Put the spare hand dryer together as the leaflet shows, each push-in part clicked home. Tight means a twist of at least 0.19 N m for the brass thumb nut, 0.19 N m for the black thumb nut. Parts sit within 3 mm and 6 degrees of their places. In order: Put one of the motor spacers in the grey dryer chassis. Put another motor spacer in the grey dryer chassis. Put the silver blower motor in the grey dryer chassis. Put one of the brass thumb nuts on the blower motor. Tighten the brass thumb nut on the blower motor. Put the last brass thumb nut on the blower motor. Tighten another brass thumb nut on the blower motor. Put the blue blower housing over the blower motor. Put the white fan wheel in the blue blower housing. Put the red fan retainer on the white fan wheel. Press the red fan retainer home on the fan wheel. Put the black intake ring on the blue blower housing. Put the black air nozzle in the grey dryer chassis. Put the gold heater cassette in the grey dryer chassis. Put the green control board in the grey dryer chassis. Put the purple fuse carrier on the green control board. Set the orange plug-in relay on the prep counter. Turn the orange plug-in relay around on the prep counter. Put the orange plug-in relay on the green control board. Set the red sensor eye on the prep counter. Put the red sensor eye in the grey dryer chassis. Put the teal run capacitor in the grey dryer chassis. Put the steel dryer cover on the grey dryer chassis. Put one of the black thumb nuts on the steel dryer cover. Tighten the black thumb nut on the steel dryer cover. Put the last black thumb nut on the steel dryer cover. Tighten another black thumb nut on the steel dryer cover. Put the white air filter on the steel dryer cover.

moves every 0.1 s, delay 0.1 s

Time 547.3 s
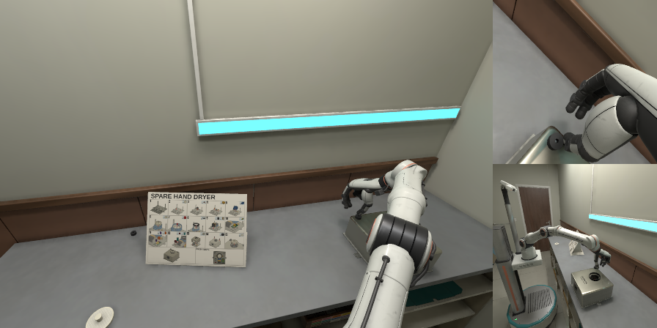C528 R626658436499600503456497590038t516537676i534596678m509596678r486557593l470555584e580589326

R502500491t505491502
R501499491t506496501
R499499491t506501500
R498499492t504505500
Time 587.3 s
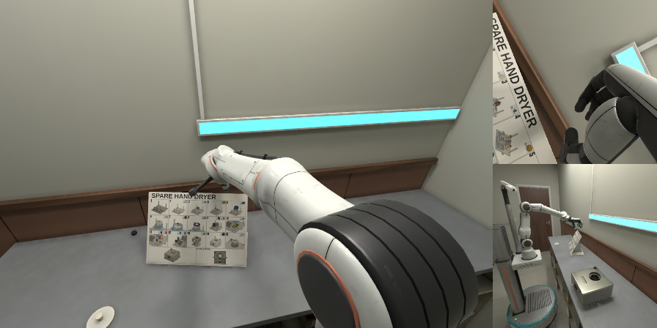C528 R475610423515586548448466578018t524539655i524595657m509562605r486557594l470555585e526540276

hold
hold
R502499499
R503499500
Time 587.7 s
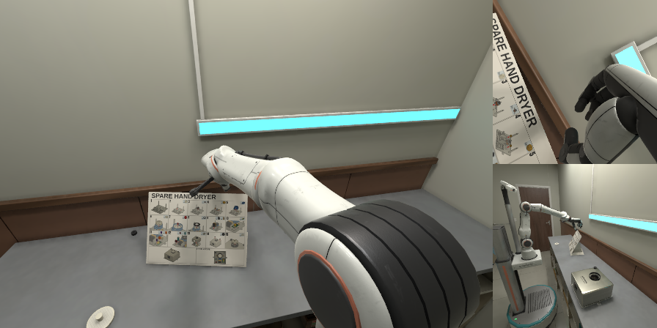C528 R475610423515586548448465578018t524539655i524595657m509562605r486557594l470555585e526540276

R503499500
hold
hold
R478499498502496497500
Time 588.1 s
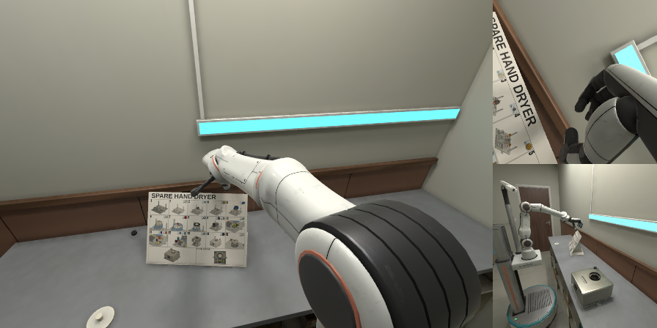C528 R475610424515586548448465578018t524539655i524595657m509562605r486557594l470555585e526540276

R455500497503493495500
R445501497503492493500
R445500498503491493500
R447500497504491494500
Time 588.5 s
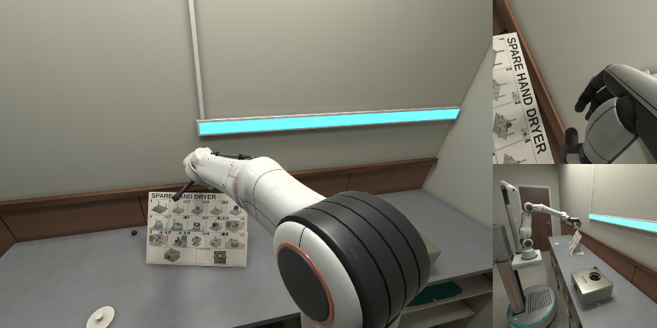C528 R457610423517583553438468572019t524539655i524595657m509562605r486557594l470555585e522541280

R447500497504492494500
R447500497503492494500
R447499498503491494500
R448499498504491494500
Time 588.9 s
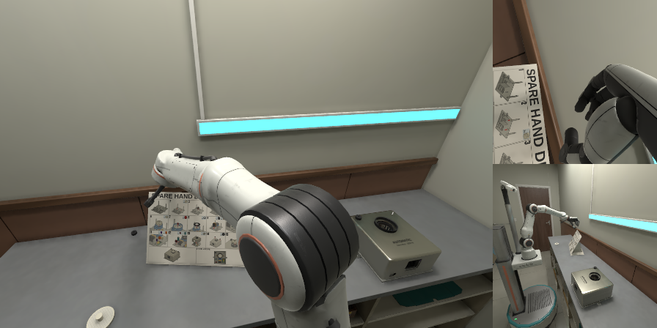C528 R433610423519579558427472562019t524539655i524595657m509562605r486557594l470555585e513544288

R447499497504492494500
R448500497504492493500
R448500498504492493500
R448501499503492493500
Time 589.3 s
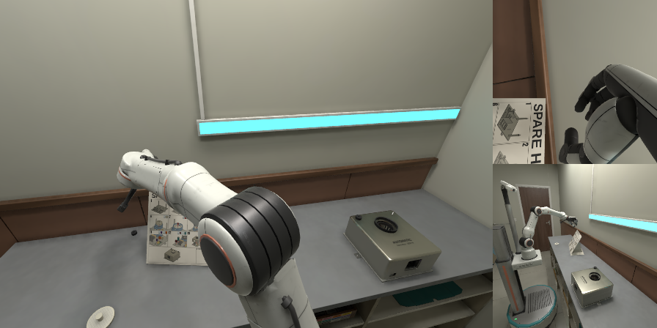C528 R409611422521574564417478551019t524539655i524595657m509562605r486557594l470555585e501550295

R448503499503492493500
R449509500504493494500
R452517502504493494500
R457526504503493494500
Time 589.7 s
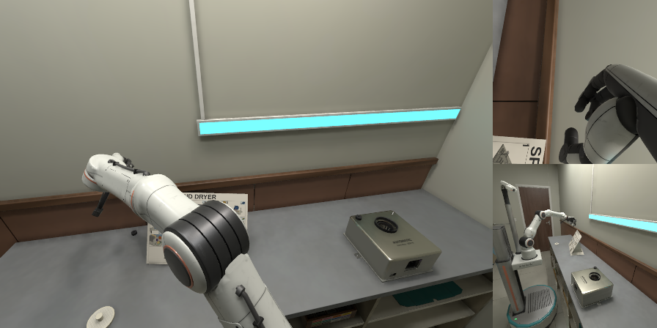C528 R383615423522568570410488541019t524539655i524595657m509562605r486557594l470555585e482565303

R463535506503495495500
R473542509503496497500
R481547510502497499500
R489549510501498500500
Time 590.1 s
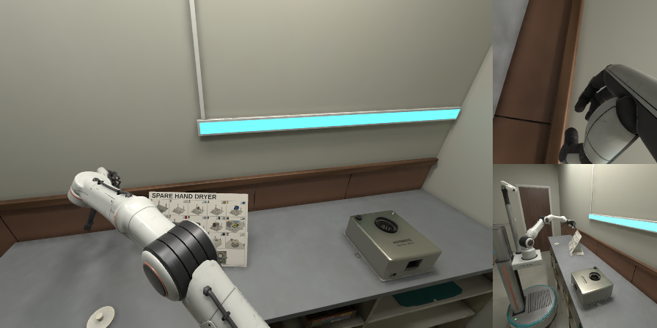C528 R371630426523565572407493536019t524539655i524595657m509562605r486557594l470555585e473578308

R495550510501498500500
R498552511
R500552511
R500552511
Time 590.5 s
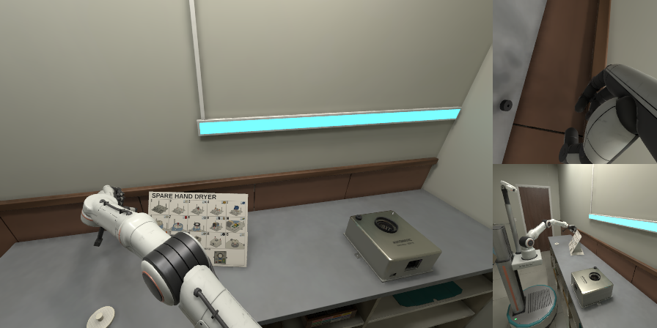C528 R368653430523564573406493535019t524539655i524595657m509562605r486557594l470555585e468590313

R501552511
R501551509
R501546507
R502535504
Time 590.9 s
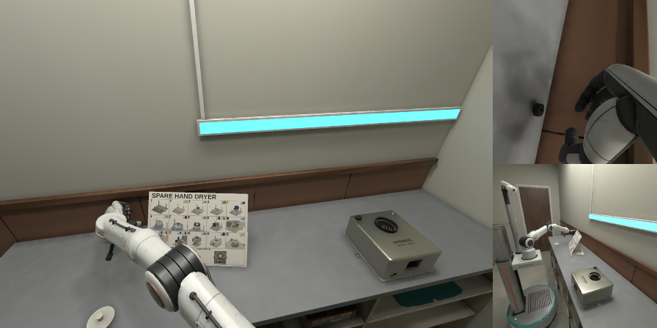C528 R367678435522564573406493535019t524539655i524595657m509562605r486557594l470555585e464607318

R502524501
R502511500
hold
hold
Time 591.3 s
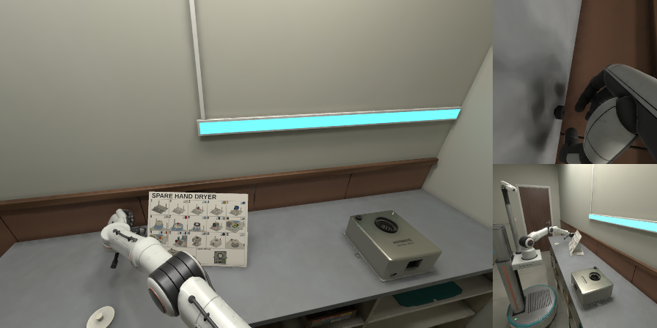C528 R367685435522564574406493534019t524539655i524595657m509562605r486557594l470555585e463611318

hold
R497504498
R493509496
R494514496
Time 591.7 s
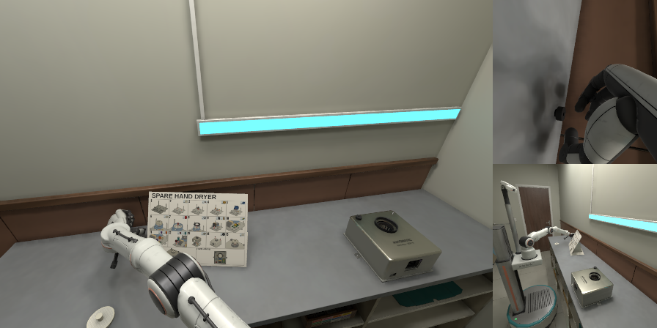C528 R365688435522565573406493534019t524539655i524595657m509562605r486557594l470555585e462615318

R498512498
R501510499
R501506500
R501502500
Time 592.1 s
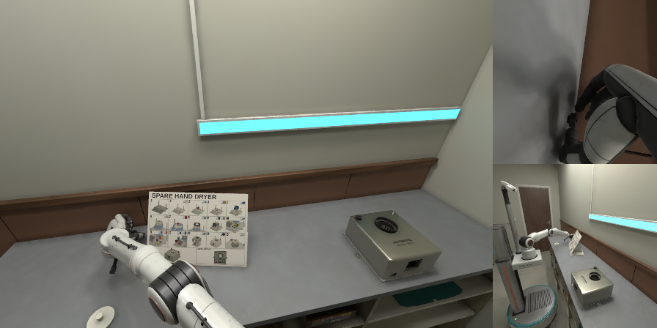C528 R364692434522564573406493534019t524539655i524595657m509562605r486557594l470555585e462619318

R502501499
hold
hold
R502500499t501499500
R502499499
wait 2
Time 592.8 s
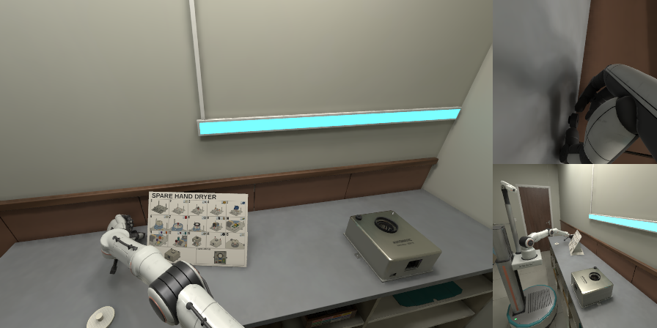C528 R364692435522564573406493534019t524539654i524595657m509562605r486557594l470555585e462619318

Rt501505501i500495500
hold
Rt501504500i501494499
Rt501502500i501494500
hold
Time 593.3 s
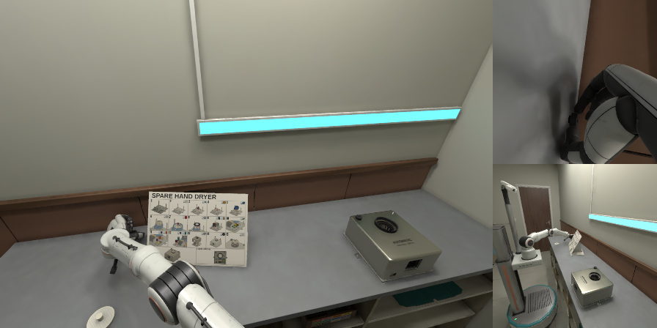C528 R364692434522564573406493534011t524543655i525590657m509562605r486557594l470555585e462619318

Rt501502500i500495500
Rt501499499i500498498
Rt501502498i500497497m500500497r500501497l500500497
Rt501503498i501496497m500499495r500500496l501500496
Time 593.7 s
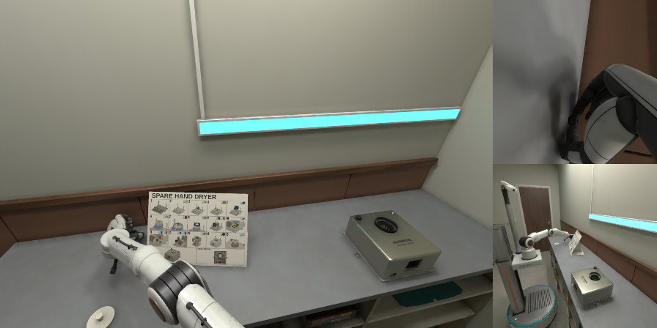C528 R364692434522564573406493534010t524543654i525587657m509562605r486557593l470555585e462619318

Rt501502500i500499500m500500495r500500496l501501496
Rt501502500i500498500m500500495r500500496l501501496
Rm500500496r500500496l500501497
Rt501503500m500500496r500501496l500501497
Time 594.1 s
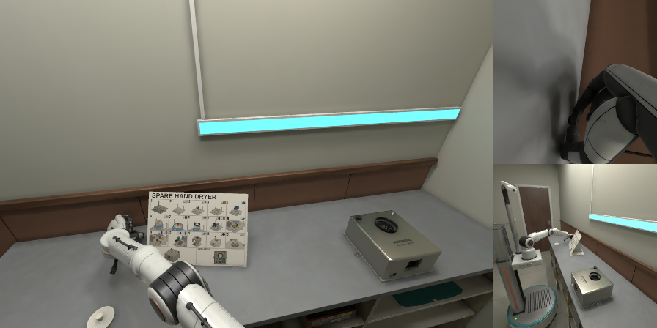C528 R364692435522564573406493534010t524543654i525587656m509562599r486557588l470556580e462619318

Ri501497499m500501497
hold
R501495499
R501489500
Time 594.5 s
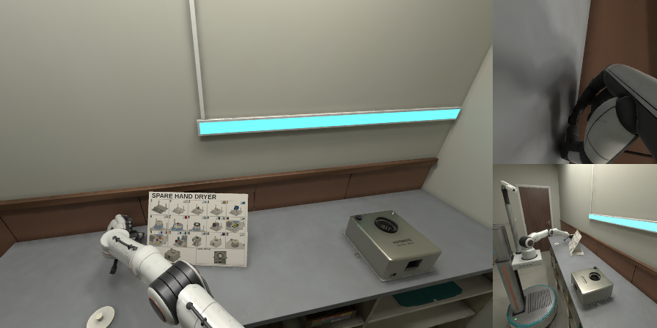C528 R364692434522564573406493534010t524543654i526586656m509563595r486558585l470557577e462619318

R502477500
R502465499
R502455499t500503499r499501499
R502448499
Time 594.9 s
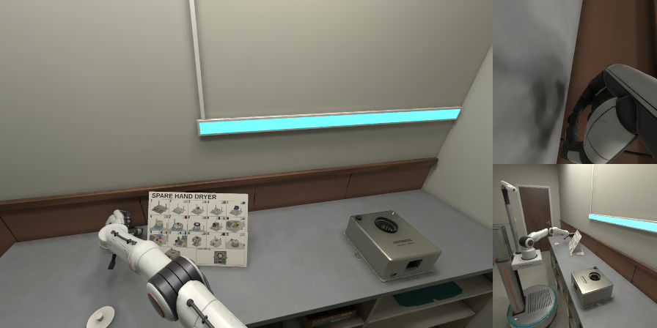C528 R364684435522564574406492534010t525543654i526586656m509563595r486558585l470557577e462613318

R502445499t500504499i500496499m500500499l500500499
R502445499t500503499r500501499
R502445499i500497499
R502444499m500500501l501500500
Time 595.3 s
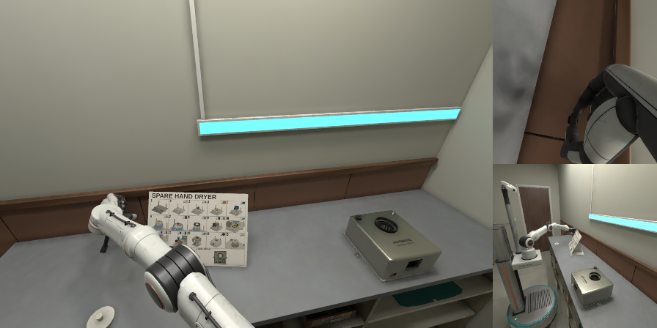C528 R364658435522564574406493534009t524543654i525586657m509563594r486559584l469557576e465601316

R503443499i501496498
R507445499500501500500t500504499m500500499l501501499
R513445499499502501500t500503499m500501498r500501498
R520447499499503501500i500497499r500501499
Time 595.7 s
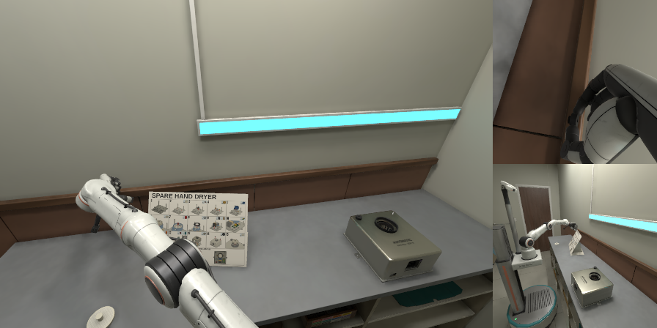C528 R366634435522564573406493535009t524543654i525586657m509563594r486559583l470558575e467595315

R528451499499504501500
R536459498498505501500
R544468498497506502500m500499501r500499501l500499501
R550477498497507502500i501496498
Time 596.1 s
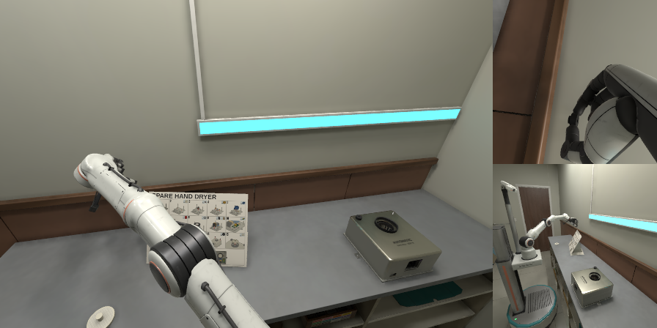C528 R379614434525566570409491540010t524543654i525586657m509563593r486560583l470558575e476577312

R554486498497507502500t500504499i501495498m500500499r499500499l500500499
R555493498497508502500m500501497r499501497l500501498
R555499498497508501500t500505498i501494497l500501498
R555502499497508501500t500506498m500501498r500501498l500501498
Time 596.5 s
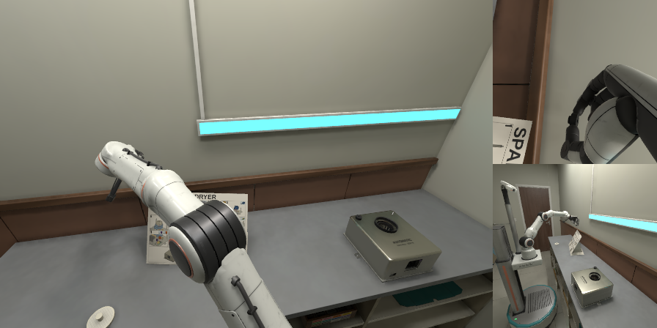C528 R402610434529570565414490550010t524543655i525586657m509564591r485560581l469558574e490561305

R555503498497509501500r500501498
R555503498497509500500m500500499
R555504499497509500500r500501499
R554504499497508500500
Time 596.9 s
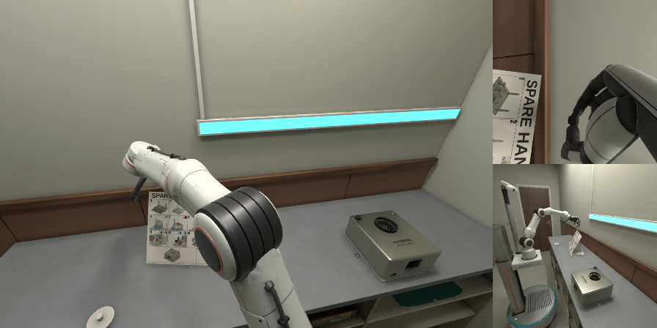C528 R426611433535573559421490560010t524544654i525585656m509564590r486561580l468559572e501552299

R554503499497508500500
R555503499497509500500
R556503499498509500500
R555504499498509500500
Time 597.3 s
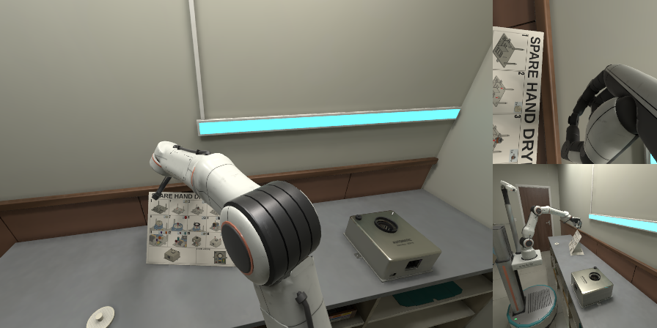C528 R450613432541575552428491569010t524544654i525585656m509564589r486561579l468559572e511547294

R554504499498509500500
R554504499498509500500
R543502499499507499500t501505498i501495498
R521500499
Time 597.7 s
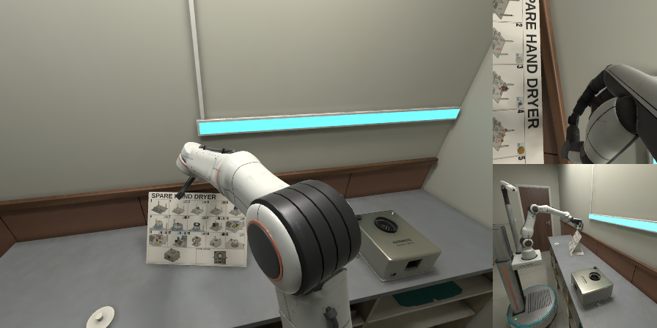C528 R471615431545577545437492577010t524544654i525585656m509564589r486561579l468559572e516545291

Rt501506498
Rt501505498
Rt500503499i500497499
Rt500502499m500499502r500499502l501499502
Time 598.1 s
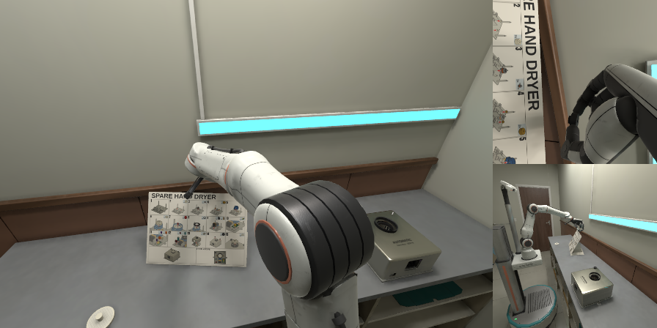C528 R476616431547577544439493579009t524544654i525586657m509564589r486561579l468559572e517544290

R504499499500501500500m500499504r500499503l501499503
R524500499499503500500m500499504r500499503
R545502498499506500500r500499502l501499502
R556503498499508500500
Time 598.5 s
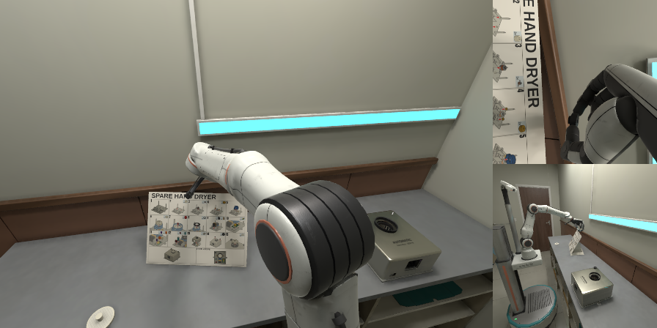C528 R483616431549577542441494581010t524543654i525586657m509563593r486560583l469558575e520543288

R556504498499508500500m500500501r500500501
R554503499500508499500t500504499i501496498
R554503498500509499500m500501499r500501498l500501499
R554503498499509499500t500505499i501495498m500501497r499501497l500501498
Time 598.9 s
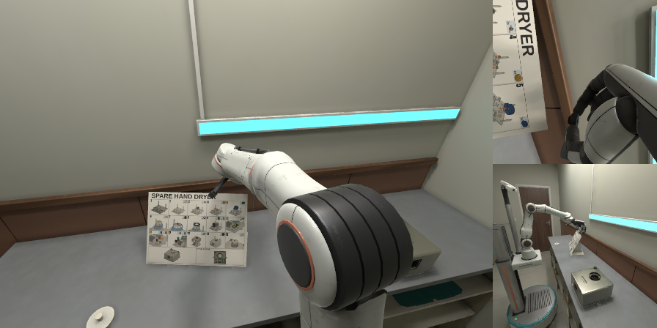C528 R507618430553577535452494587009t524543654i525586657m509563594r486559584l469557576e524542285

R555504499499508498500m500501496r499501497l500501497
R554504499500508498500r500501497
R554503498500508498500m500500498l501501499
R554503498500508497500t501506498i501494497
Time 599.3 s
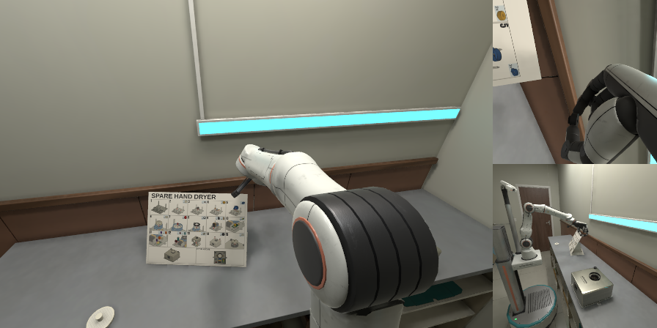C528 R528620430558577528461495592010t524544654i525586657m509564590r485560581l469559573e527542284

R554503498500508497500
R554504499501509497500t500507498i501493497
R554503499501508497500
R553503498500508497500
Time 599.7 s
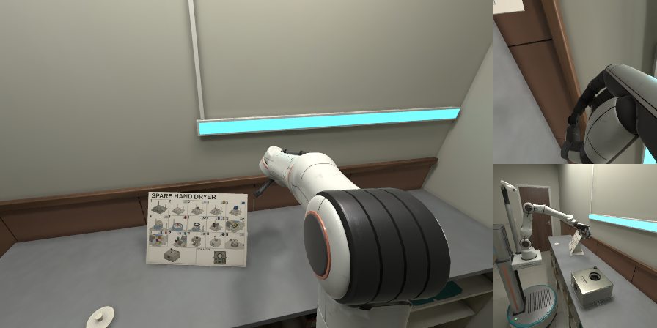C528 R555622429563575520474496597009t524544654i525586657m509564589r486561580l469559573e530542286

R554503498501508497500
R554504499501508497500
R553504499501507497500
R553504499501507496500
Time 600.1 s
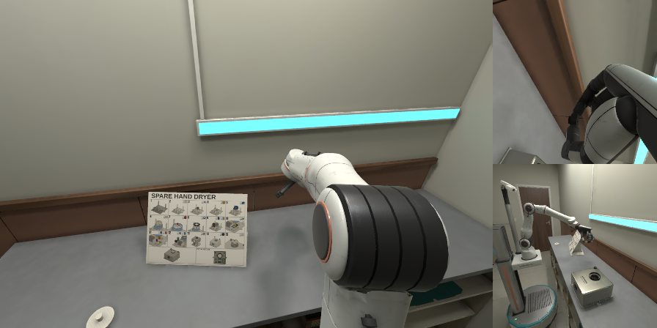C528 R576624428567573513484496599009t523544654i525586657m509564589r486561580l469559573e533543289

R553503498501508496500
R553503498501508496500
R554503499502507496500
R554504499502507495500
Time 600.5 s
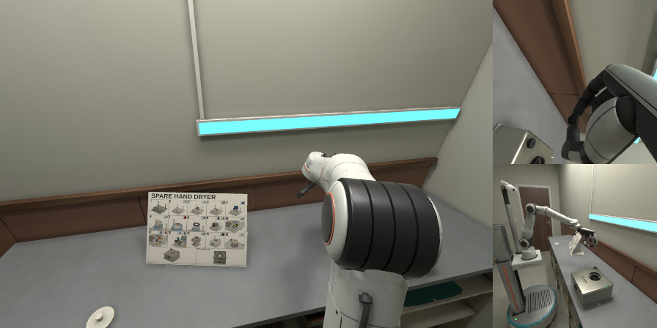C528 R600625427571570506496496600009t523544654i525586657m509564589r486561580l469559573e537545294

R553505499502507495500
R548514499502506496500
R540524499501505496500
R524536500501503497500
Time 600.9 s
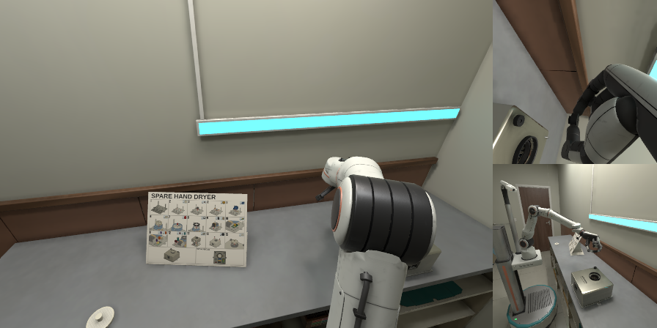C528 R623629426575566499506494600009t523544654i525586657m509564589r486561580l469559573e544549302

R509543500501501498500
R500537499
R498525499
R498511499
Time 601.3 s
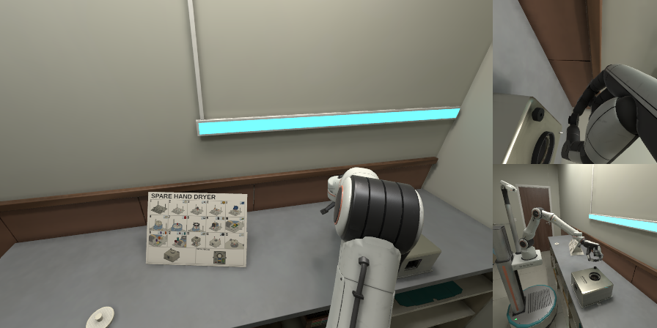C528 R630646426576565497509493599009t523544654i525586657m509564589r486561580l469559573e548554309

R499503499t501504499i501495498
Rt501502500i501496499m500500501r500500501
Rm500499503r500499502l501499502
Rt501503499m500499504r500499503l501499503
